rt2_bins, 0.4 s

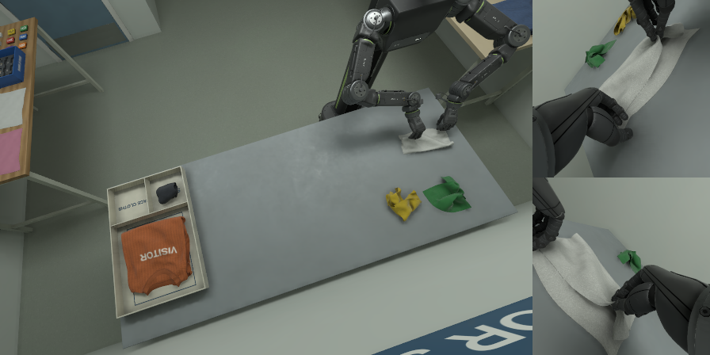R 521 -47 44, 25 4 -97, 95 16 25, 0, tips 12 35 105, 19 43 106, 4 43 106, -10 38 102, -23 39 92. L 494 121 13, -2 1 -100, -94 35 3, 14, tips 13 -26 104, 18 -53 106, 3 -53 106, -11 -53 102, -23 -54 92. Base. Camera 945 -894 1187, -35 3 -93, 28 96 -7

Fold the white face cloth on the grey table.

0 115 129 122 132 107 128 255 128 128 128 128 128 128 128 128 128 128 128 128 128 128 128 128 128 128 128 128 128 205 128 128 128 128 128 128 129 128 128 128 128 128 128 128 128 128 128 128
